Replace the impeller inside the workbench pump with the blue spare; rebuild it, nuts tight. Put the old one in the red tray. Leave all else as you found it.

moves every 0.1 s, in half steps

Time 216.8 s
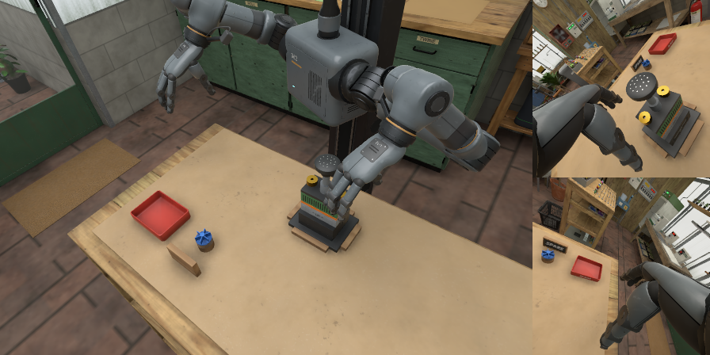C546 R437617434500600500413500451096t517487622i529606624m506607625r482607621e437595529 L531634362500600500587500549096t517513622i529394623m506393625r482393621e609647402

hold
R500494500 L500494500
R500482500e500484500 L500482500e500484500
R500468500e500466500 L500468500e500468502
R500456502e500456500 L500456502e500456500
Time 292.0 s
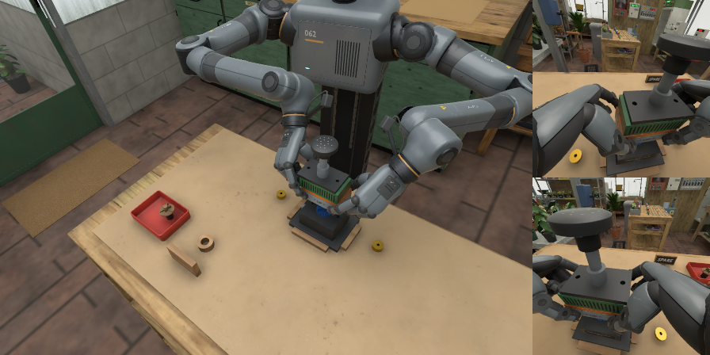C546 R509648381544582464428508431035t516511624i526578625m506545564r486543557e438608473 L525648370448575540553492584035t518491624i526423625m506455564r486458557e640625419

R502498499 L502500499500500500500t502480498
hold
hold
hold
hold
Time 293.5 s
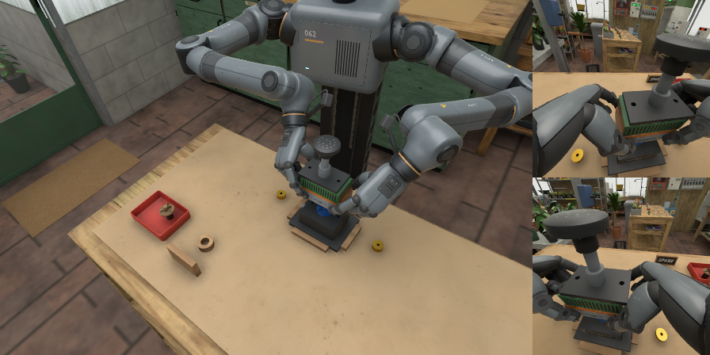C546 R510647381545582464429508430035t516511624i526579625m506545564r486543557e438608473 L525648370449576540552491585035t517491624i526423625m506455564r486458557e640624419

R509500494497498499500 L509500496499500498500
R510500494 L511500496
R502498499500500500500 L502500499501500502500
L502500499501500502500
hold
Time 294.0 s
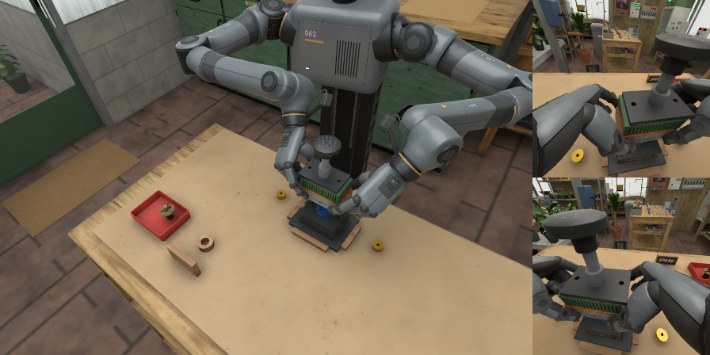C546 R510647381545581464429508430035t517511624i526578625m506545564r486543557e438608474 L525648370448576539552492585035t517490624i526422625m506455564r486458557e640624419

hold
hold
hold
R506494498 L504494499
R504490499 L504490499
R504490499 L504490499
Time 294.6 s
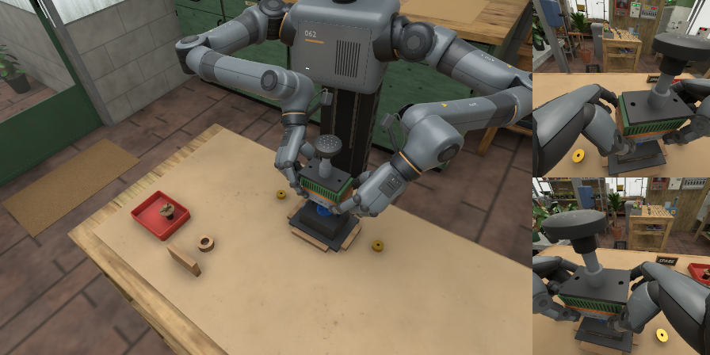C546 R510647381545581464429508430035t517511624i526578625m506545564r486543557e438608474 L525647369449576539552491585035t517490624i526422625m506455564r486458557e640624419

hold
hold
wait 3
R506498498499498498500 L506496498499500498500
hold
R506500498497500499500 L506496498497500499500
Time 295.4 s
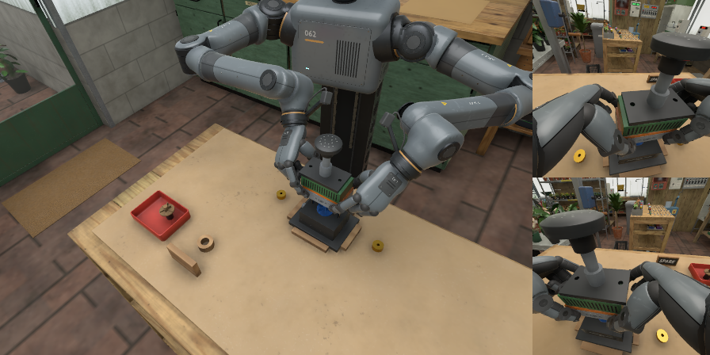C546 R510646380546581464430508429035t517511624i526578625m506545564r486543557e438608474 L525646369449577539552491585035t517490624i526422625m506455564r486458557e640623419

R508500499497500499500
L508498499499498498500
R507502497499498498500
L506496498499500498500
R503498501 L504498500500500500500
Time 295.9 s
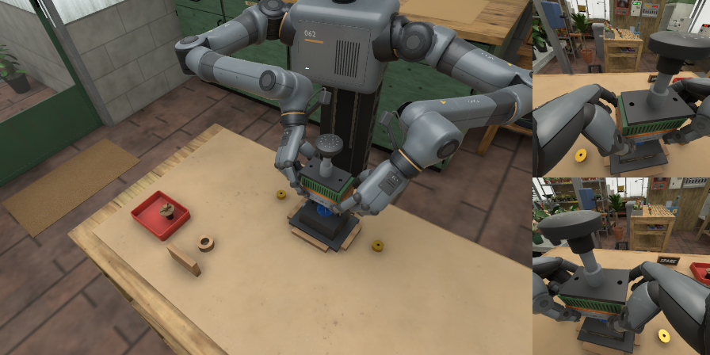C546 R510646380547580463430508429035t517511624i526579625m506545564r486543557e438608474 L526646369451578538552492585035t517490624i526422625m506455564r486458557e640622419

hold
L504498499
hold
hold
hold
R504496500 L506492498
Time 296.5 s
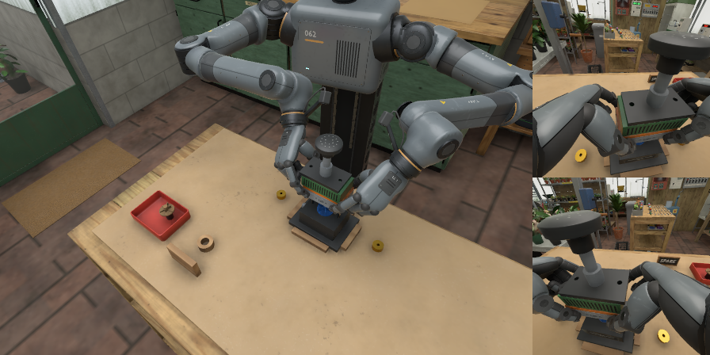C546 R510646380547580463430508429035t517511624i526579625m506545564r486543557e438608474 L526646369450578538552491585035t517490624i526422625m506455564r486458557e640623419

R504492500 L506488498
R504492500
L504494500
hold
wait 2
R504498500499500498500 L504496499497500499500
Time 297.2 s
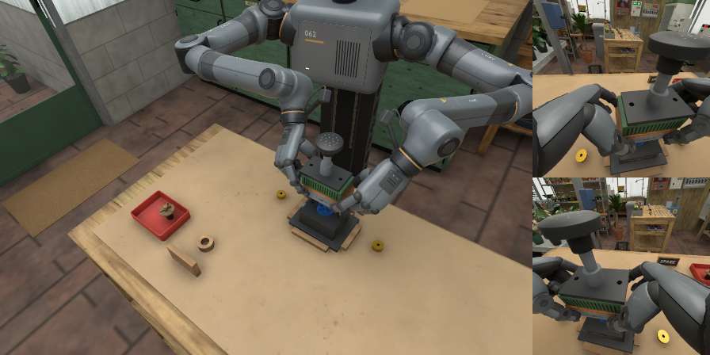C546 R510645380547580463430508429035t517511624i526579625m506545564r486543557e438608474 L526645369450578538551492585035t517490624i526422625m506455564r486458557e640622419

hold
R504500499497500499500 L506494500
R506500498497498499500 L508496499499500498500
R506502498499498498500
R506502498499500498500 L507496497497500499500
